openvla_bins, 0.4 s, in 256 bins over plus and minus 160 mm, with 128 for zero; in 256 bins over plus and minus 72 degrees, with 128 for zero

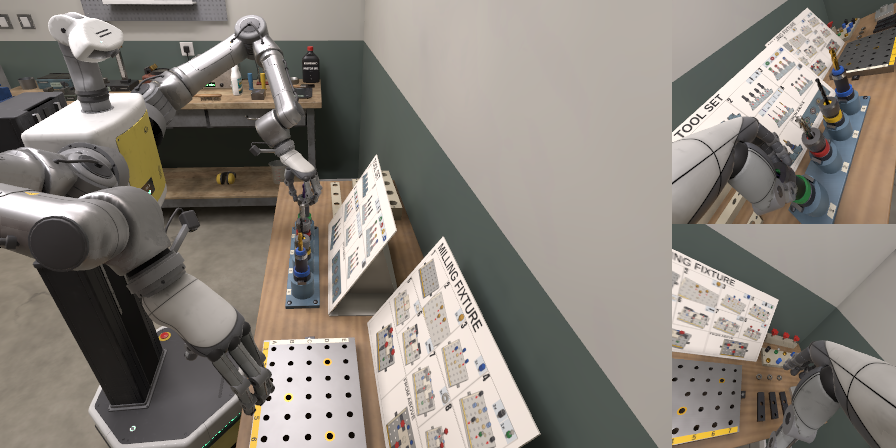R -145 192 511, -1 84 55, 86 28 -42, 104, tips 9 -10 133, 25 112 135, 7 113 135, -11 113 131. L -107 -75 1175, -1 84 54, -86 -28 42, 27, tips 15 -31 133, 24 -68 133, 5 -80 136, -12 -74 132. Base. Camera 735, 0 -84 -55

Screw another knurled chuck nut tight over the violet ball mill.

128 128 128 128 128 128 255 128 128 128 128 128 128 128 128 128 128 128 128 132 125 133 129 129 128 72 127 146 134 128 121 130 127 118 131 127 123 129 128 128 128
